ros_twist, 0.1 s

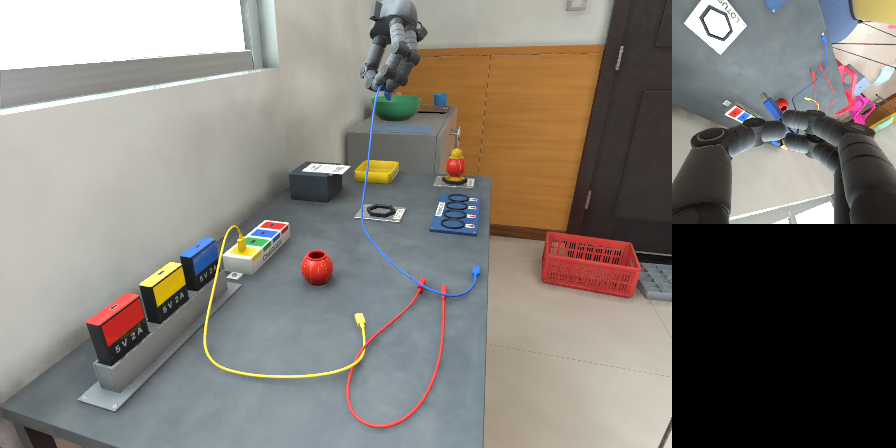R 645 -383 305, 3 50 -86, -74 60 32, 0, tips 0 -9 158, 15 7 160, -15 11 159. Base. Camera 456 440 397, 31 -86 -40, -95 -32 -3

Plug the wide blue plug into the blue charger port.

twist: {linear: {x: 0.242, y: -0.144, z: -0.009}, angular: {x: 0.60, y: -0.03, z: -0.02}}
gripper: {position: 0.000}
thumb: {thumb_x: 0.000, thumb_y: 0.000, thumb_z: 0.000}
index: {index_x: 0.000, index_y: 0.000, index_z: 0.000}
middle: {middle_x: 0.000, middle_y: 0.000, middle_z: 0.000}
cmd_vel: {linear: {x: 0.000, y: 0.000}, angular: {z: 0.00}}
